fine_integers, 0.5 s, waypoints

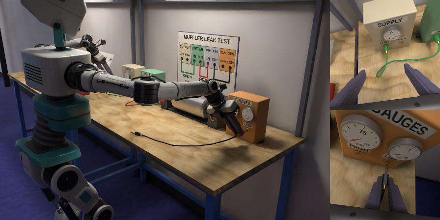R 517 -667 63, 48 -32 -81, -7 -94 33, 16. L 517 318 167, 54 5 -84, -7 -99 -10, 100. Base. Camera -543 -1283 585, 66 67 -33, 71 -70 0
51678,-66720,6332,27027,181,7174,1551,51703,31787,16658,-29389,1499,-8499,10042,0,0,0

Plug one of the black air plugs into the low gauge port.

53376,-66759,6325,27023,165,7163,0,51714,31791,16647,-29391,1501,-8499,10042,-7,-1,1
